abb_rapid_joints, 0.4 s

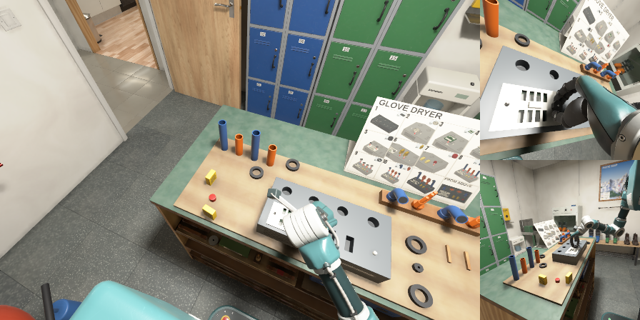R joints 11 19 -45 118 -14 -100 67, 430 -57 104, 0 0 -100, 90 -43 0, 19, tips 13 29 124, 24 63 125, 6 63 126, -10 42 57, -22 42 52. Torso joints 877. Base. Camera 121 28 732, 57 25 -79, 40 -92 0
MoveAbsJ [10.8,18.8,-44.5,118.4,-14.1,-99.7,67.4], vmax, fine, tool0;
g_MoveTo 19.2;
Set_thumb [13.4,28.8,124.3];
Set_index [24.0,63.1,125.5];
Set_middle [6.4,62.8,125.9];
Set_ring [-10.3,41.5,56.9];
Set_little [-22.0,42.0,51.9];
Set_torso [877.0];
Set_base [0.0,0.0,0.0];

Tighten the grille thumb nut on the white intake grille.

MoveAbsJ [10.7,16.6,-44.7,117.1,-17.1,-102.6,70.0], vmax, fine, tool0;
g_MoveTo 27.8;
Set_thumb [14.5,23.1,124.3];
Set_index [24.1,69.1,125.5];
Set_middle [6.8,69.2,125.4];
Set_ring [-10.3,41.6,58.4];
Set_little [-21.5,41.5,53.5];
